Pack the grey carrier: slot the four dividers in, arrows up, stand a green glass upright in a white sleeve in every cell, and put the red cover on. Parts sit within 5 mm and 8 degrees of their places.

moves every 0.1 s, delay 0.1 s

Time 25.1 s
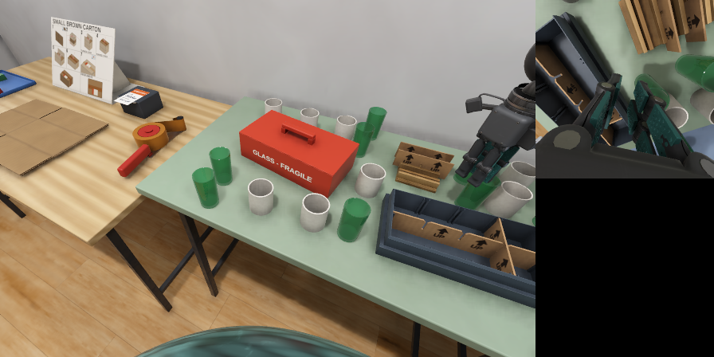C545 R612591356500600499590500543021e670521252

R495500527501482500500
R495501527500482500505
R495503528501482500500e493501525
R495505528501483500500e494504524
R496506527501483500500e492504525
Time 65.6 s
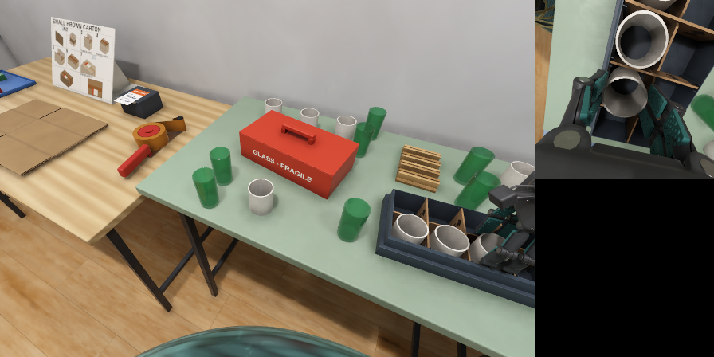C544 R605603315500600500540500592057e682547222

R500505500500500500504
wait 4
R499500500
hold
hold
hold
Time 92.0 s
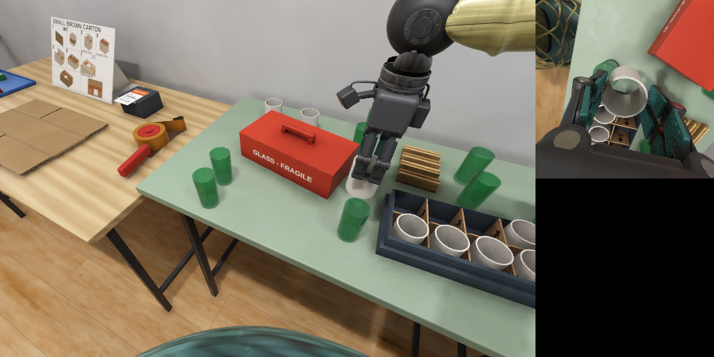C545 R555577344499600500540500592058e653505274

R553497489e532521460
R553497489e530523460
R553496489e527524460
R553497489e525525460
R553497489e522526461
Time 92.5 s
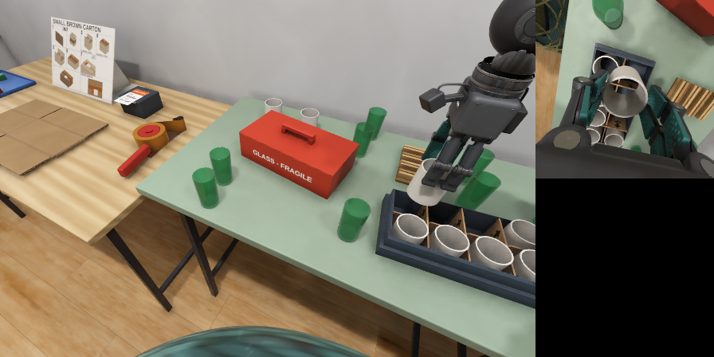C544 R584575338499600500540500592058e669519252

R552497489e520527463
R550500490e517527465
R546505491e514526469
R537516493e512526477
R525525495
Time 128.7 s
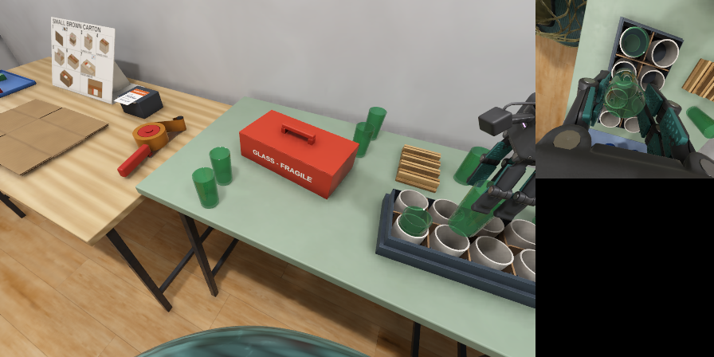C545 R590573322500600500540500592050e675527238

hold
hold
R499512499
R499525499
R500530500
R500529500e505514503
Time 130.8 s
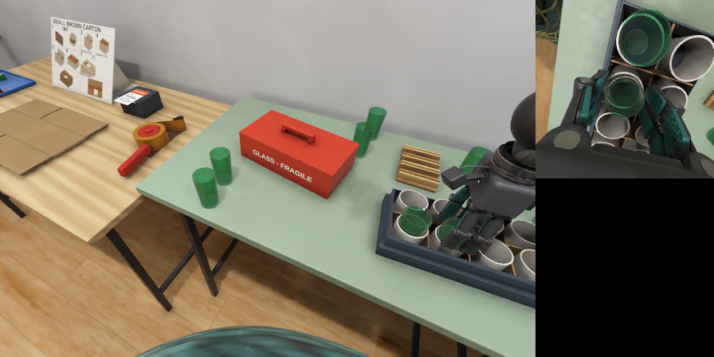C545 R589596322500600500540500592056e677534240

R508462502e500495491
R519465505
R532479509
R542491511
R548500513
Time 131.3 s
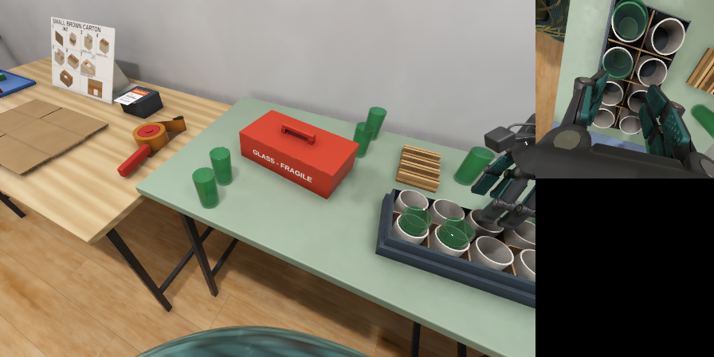C544 R603581325500600500540500592056e679536233

R551504513500500500507
R552506514
R552506514500500499512e506520488
R552507514
R552507513
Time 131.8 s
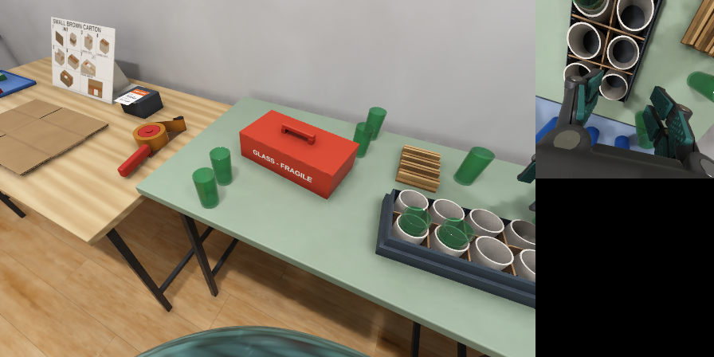C545 R631584332499600500540501592068e682546225

R552506513
R551506513
R547506513
R541506511501500499503
R531504508
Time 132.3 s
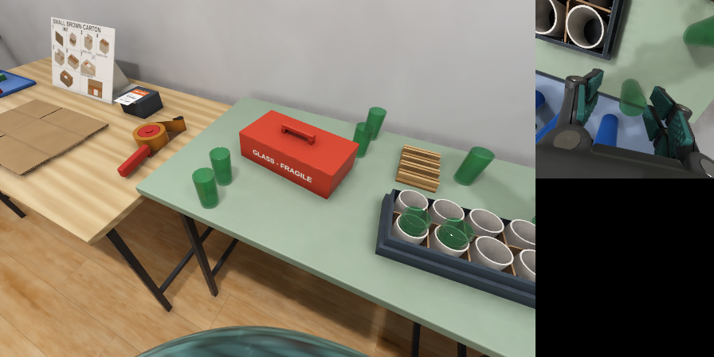C545 R657587339499600500540501592070e682550223

R520502505
R509501503
hold
hold
hold
hold
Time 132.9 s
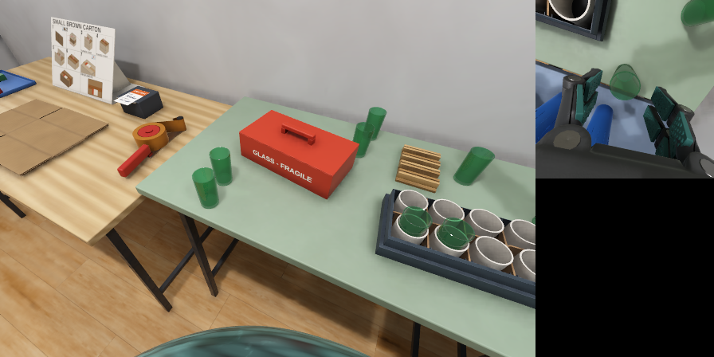C545 R663588340500600500540500592071e682550223

hold
R499511500
R499523501
R500529501e502511499
R500526500500500500476e502512499
R499514500e501506499
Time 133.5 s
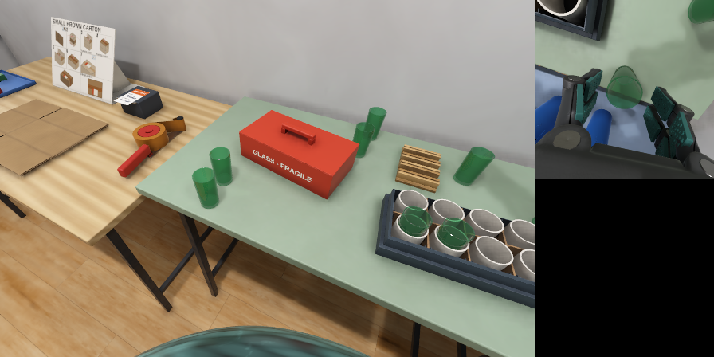C545 R663598340500600500540500592071e683554222

hold
R499498500
R499498500
hold
R499498500
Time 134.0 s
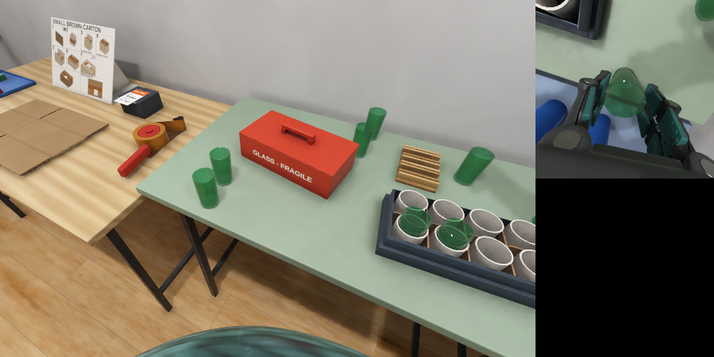C545 R663600341500600500540500592049e683554222

hold
hold
R497484498
R493468497
R486460494
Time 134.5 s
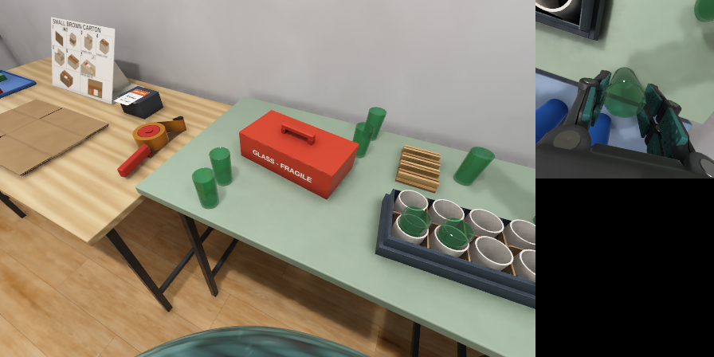C545 R662595340500600500540500592049e682552222

R478463491
R468470487
R460478483
R456485480
R454490479
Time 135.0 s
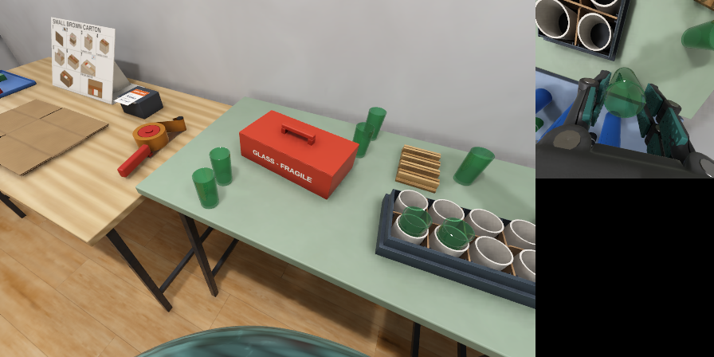C545 R646579333500600501540499592049e682548221

R453493479e499498501
R452494479
R452494479
R453493479
R457494481
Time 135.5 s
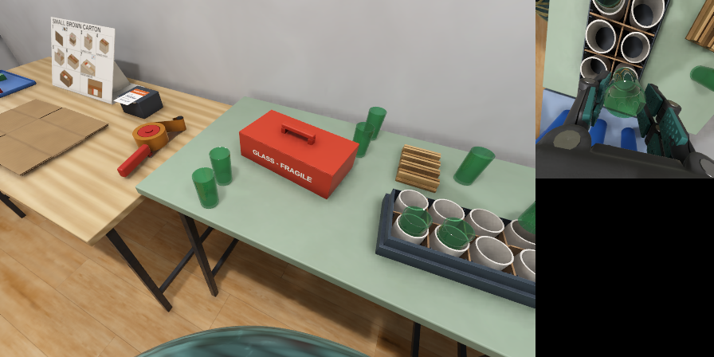C544 R621575322501600501540499592049e681544222

R463496484
R473497489
R482498493
R491498496
hold
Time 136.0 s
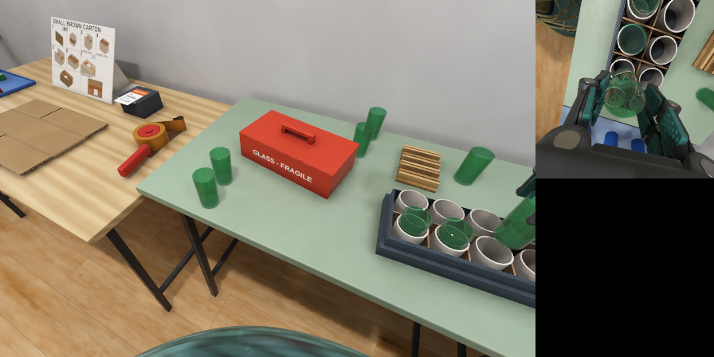C545 R606574315500600501540499592049e680540223

hold
hold
hold
R499500500
hold
R498500501
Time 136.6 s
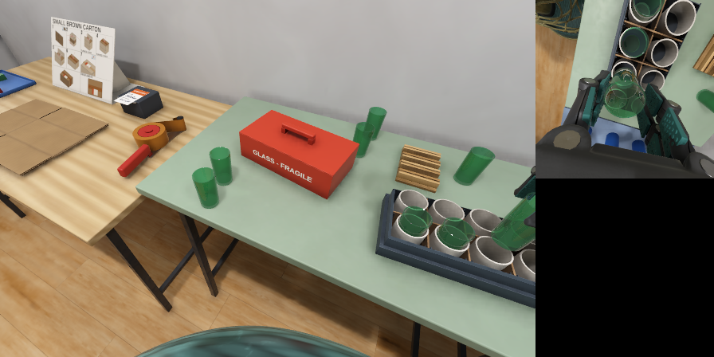C545 R606574315500600500540500592049e680540223

hold
R499500500
hold
hold
R500512500
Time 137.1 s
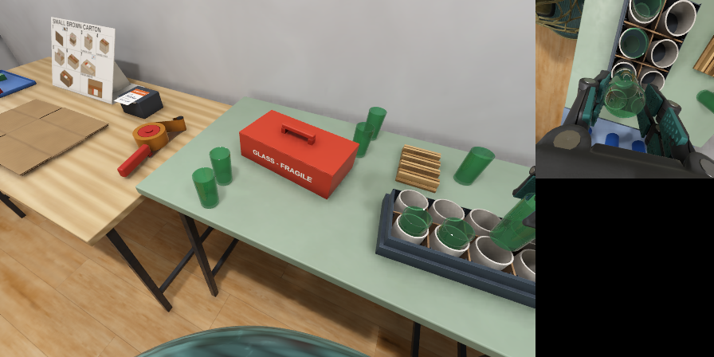C544 R605574315500600500540500592049e680540224

R500524499
R500529499
R499529500
R499530500e504514499
R499529500e504515499
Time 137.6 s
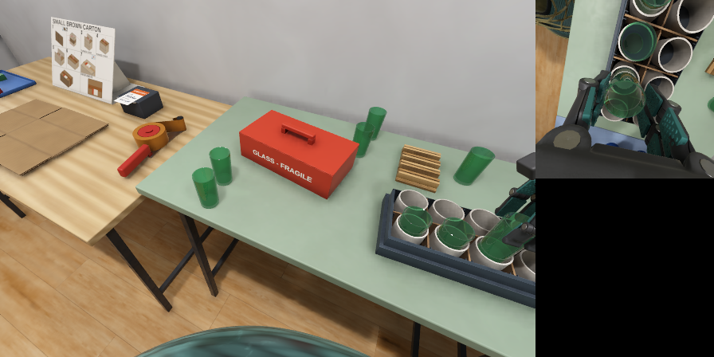C545 R606589315500600500540500592049e682546223

R500525500
R500519500
R499512500
R499506500
hold
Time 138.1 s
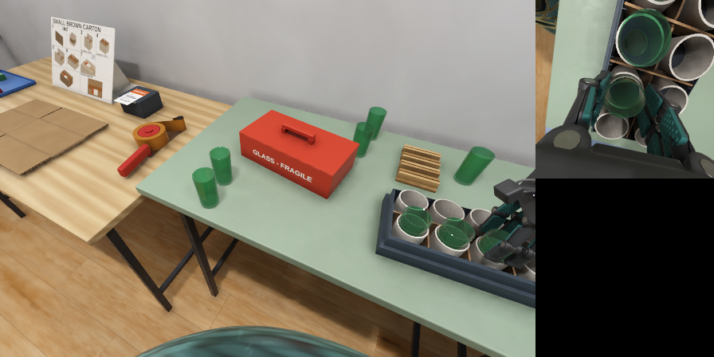C544 R606599315500600500540500592049e682549223

hold
R499501500500500500507
hold
hold
hold
R500491500
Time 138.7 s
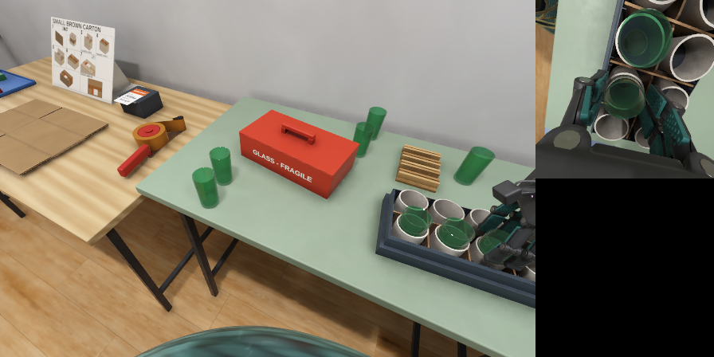C545 R605599315500600500540500592056e682549223

R500476500
R501465504
R504463511
R509471521
R514482532
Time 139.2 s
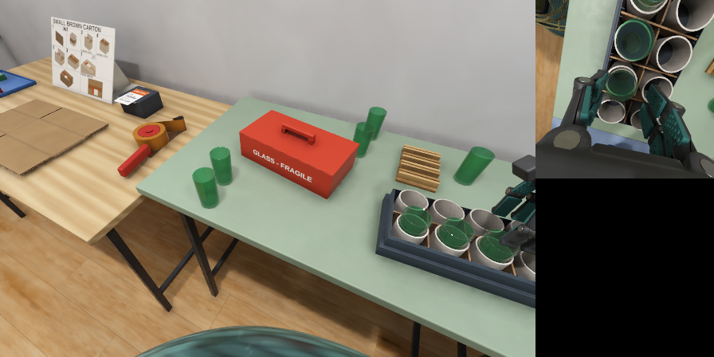C544 R607584319500600501540500592056e681542225

R518494540e496489523
R520502544e496492526
R520505546500500500506e496492527
R521506546e495492527
R521507547501500499507e494492528
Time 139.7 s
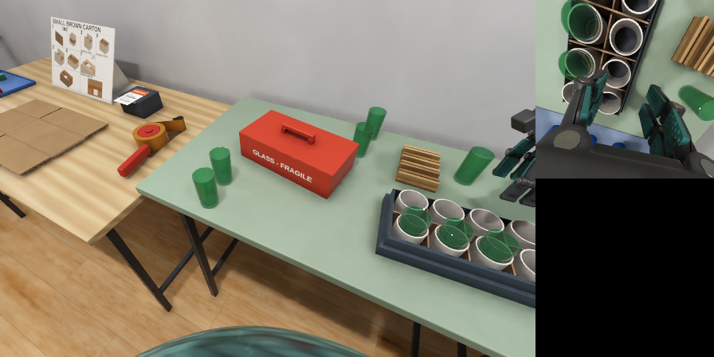C544 R618583341499600499540501592063e678537239

R521507547e493493529
R521506547e492493530
R521506546e491494531
R520506544e491495530
R518506539e492498527
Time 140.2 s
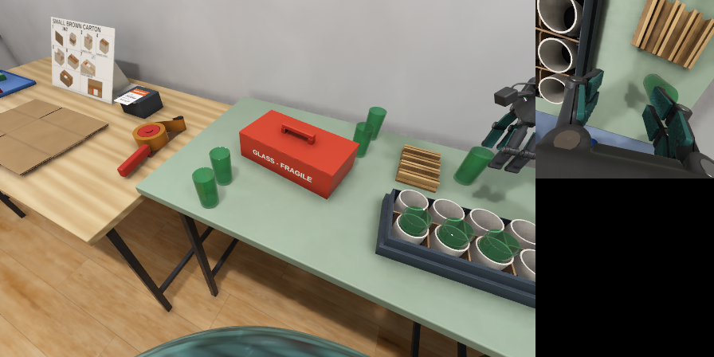C545 R630586366499600499539501592068e674533256

R514505531501500499503
R509503521
R505502512
R502500505
hold
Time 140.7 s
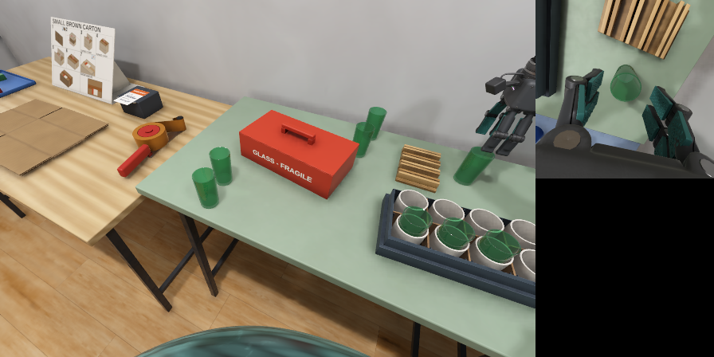C545 R636588379500600500539500592068e671532264

hold
hold
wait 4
R500499499
hold
hold
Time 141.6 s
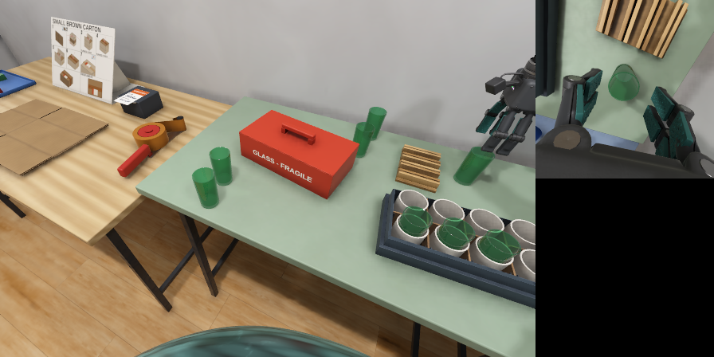C545 R636588378500600500539500592071e671532263

hold
R499511500
R499523500
R500529500e504512501
R500526499500501500476e504512501
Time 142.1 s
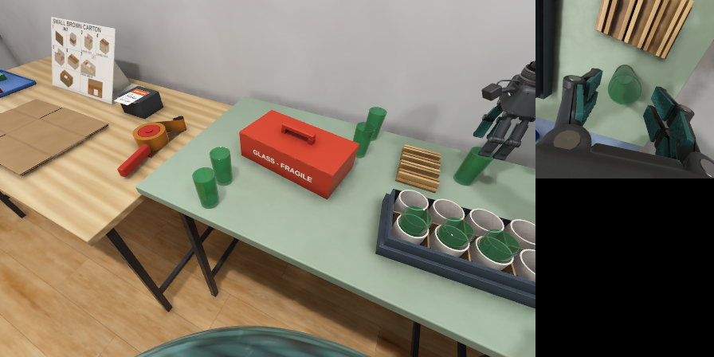C545 R636594378500600500539500592071e672535264

R499515499
R499503500500500500500
R499498500
R499497500
hold
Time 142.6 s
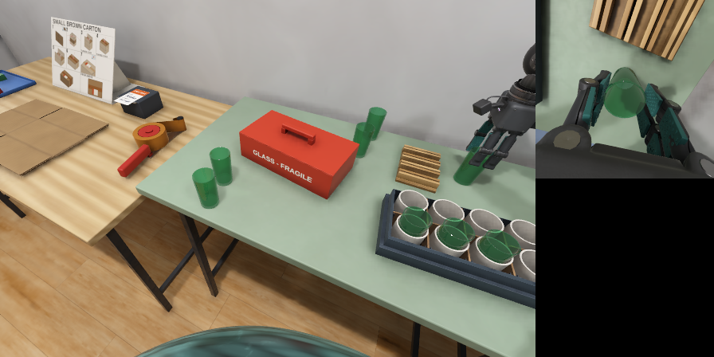C545 R636600378500600500540500592049e673536264

hold
hold
R499485496
R498470489
R494467475
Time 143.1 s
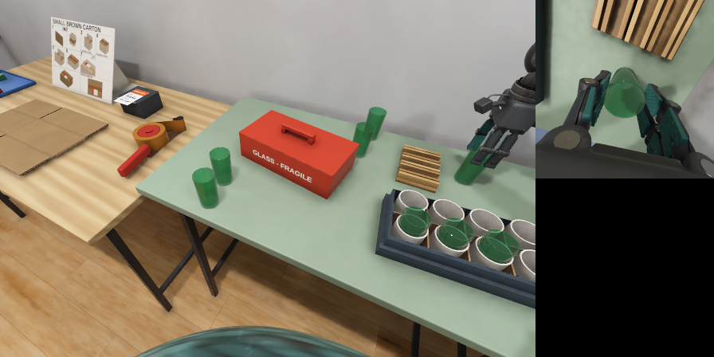C545 R636596377500600500540500592049e672534261

R491474462e509501469
R491479454e511506463
R491481450e511507460
R490481448e510508460
R489482448e509511461
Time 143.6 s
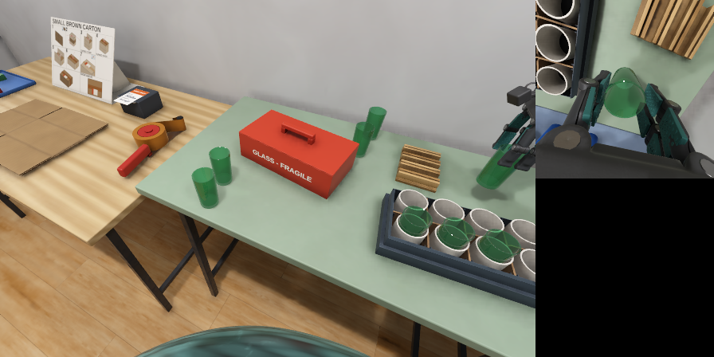C545 R631583355500600501540499592049e678536242

R489487448
R490490447
R490491446
R489491447
R489492451
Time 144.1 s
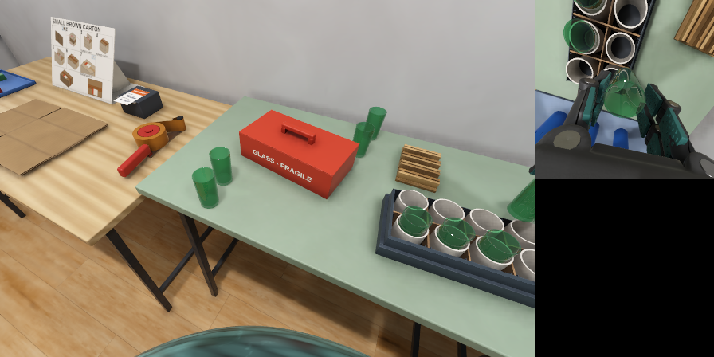C544 R625576326500600501540499592049e681545220

R491493457
R493495468
R496497479
R497498490
hold
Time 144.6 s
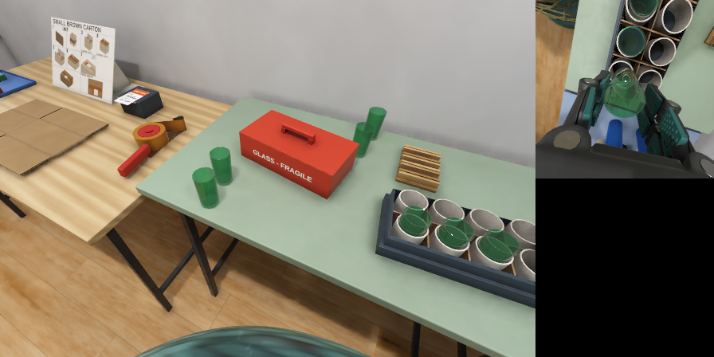C544 R622573308500600501540499592049e682553210

hold
hold
R500512500
R499525500
R499530500
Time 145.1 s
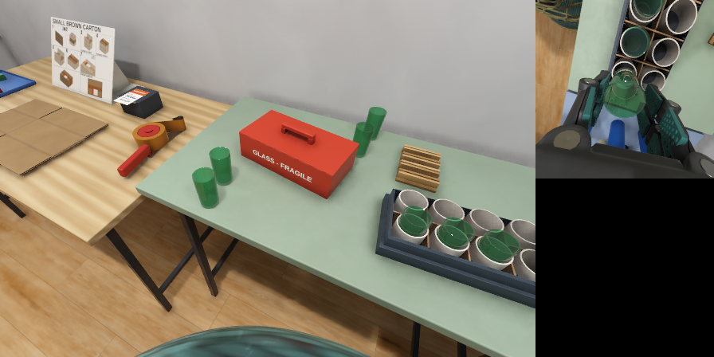C544 R622577308500600500540500592049e682555210

R499529500
R499529500
R499529500
R500526500
R500519501
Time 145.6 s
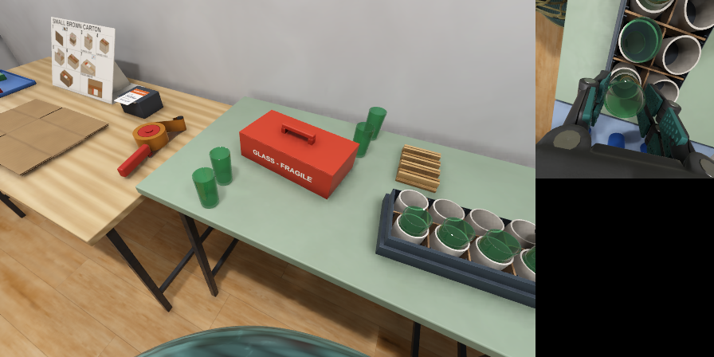C545 R622594308500600500540500592049e683561207

R499512500
R499506500
hold
hold
R499499500500500500507
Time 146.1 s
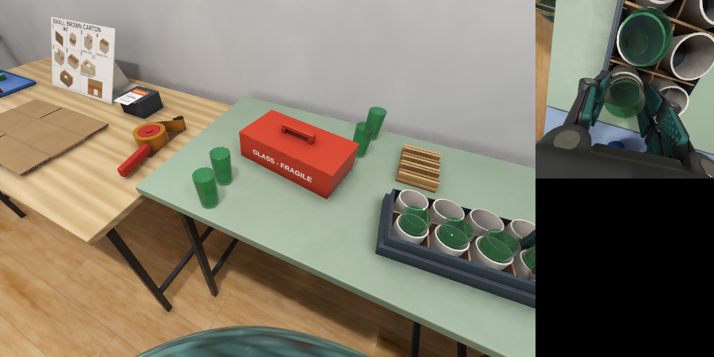C544 R622599308500600500540500592049e683562207

hold
hold
hold
R500497500
R500483500
R498468502
